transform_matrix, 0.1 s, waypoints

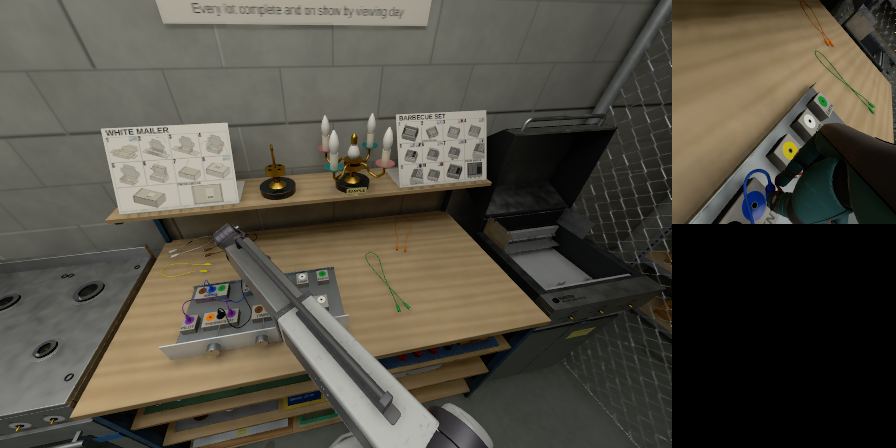R 718 299 81, -7 21 -98, 4 -98 -21, 0, tips 16 42 124, 15 65 122, 6 38 88, -8 32 78, -18 32 70. Base. Camera 38 152 825, 77 -18 -61, -23 -97 0
matrix: 0.997 0.037 -0.070 0.718 0.051 -0.976 0.210 0.299 -0.061 -0.212 -0.975 0.081; gripper: 0.000; thumb: 0.016 0.042 0.124; index: 0.015 0.065 0.122; middle: 0.006 0.038 0.088; ring: -0.008 0.032 0.078; little: -0.018 0.032 0.070
base: 0.000 0.000 0.000

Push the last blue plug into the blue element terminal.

matrix: 0.997 0.040 -0.069 0.718 0.053 -0.976 0.211 0.299 -0.059 -0.214 -0.975 0.081; thumb: 0.015 0.049 0.120; index: 0.015 0.066 0.123; middle: 0.006 0.037 0.087; ring: -0.008 0.031 0.077; little: -0.018 0.032 0.071
base: 0.000 0.001 -0.001
